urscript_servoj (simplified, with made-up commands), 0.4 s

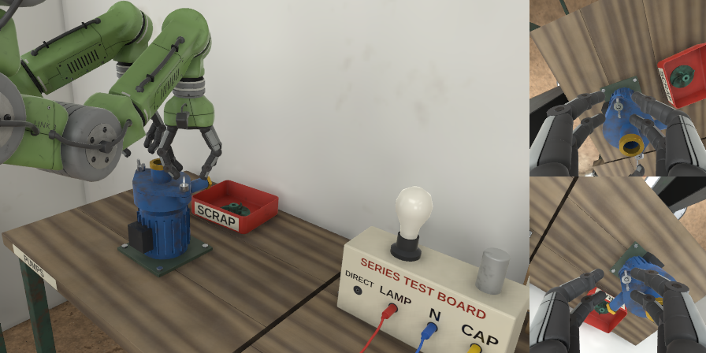R joints -16 -24 76 64 112 158 -2, 445 -90 222, 1 1 -100, -64 77 0, 37, tips 18 -27 146, 18 26 146, -18 26 146, -18 -26 146. L joints -16 -24 82 57 64 -152 -124, 452 88 223, 0 -1 -100, 92 -40 0, 36, tips 19 27 147, 18 -26 146, -18 -26 147, -18 26 146. Torso joints 829. Base. Camera -141 -732 576, 73 57 -39, 63 -78 4
right: servoj([-0.2850, -0.4156, 1.3340, 1.1226, 1.9493, 2.7519, -0.0296])
right: rq_move(181)
right: set_thumb([0.018, -0.027, 0.146])
right: set_index([0.018, 0.026, 0.146])
right: set_middle([-0.018, 0.026, 0.146])
right: set_ring([-0.018, -0.026, 0.146])
left: servoj([-0.2839, -0.4182, 1.4230, 0.9914, 1.1136, -2.6496, -2.1557])
left: rq_move(181)
left: set_thumb([0.019, 0.027, 0.147])
left: set_index([0.018, -0.026, 0.146])
left: set_middle([-0.018, -0.026, 0.147])
left: set_ring([-0.018, 0.026, 0.146])
set_torso([0.829])
set_base([0.000, 0.000, 0.0000])

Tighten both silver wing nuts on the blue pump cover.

right: servoj([-0.0449, -0.4263, 1.4342, 1.0159, 1.9577, 2.7384, -0.2591])
right: rq_move(175)
right: set_thumb([0.018, -0.028, 0.146])
right: set_index([0.018, 0.028, 0.146])
right: set_middle([-0.018, 0.028, 0.146])
right: set_ring([-0.018, -0.028, 0.146])
left: servoj([-0.0537, -0.3448, 1.3970, 0.9656, 1.1535, -2.7070, -2.3393])
left: rq_move(175)
left: set_thumb([0.019, 0.028, 0.147])
left: set_index([0.018, -0.028, 0.146])
left: set_middle([-0.018, -0.028, 0.147])
left: set_ring([-0.018, 0.028, 0.146])
set_base([0.000, 0.000, 0.0002])
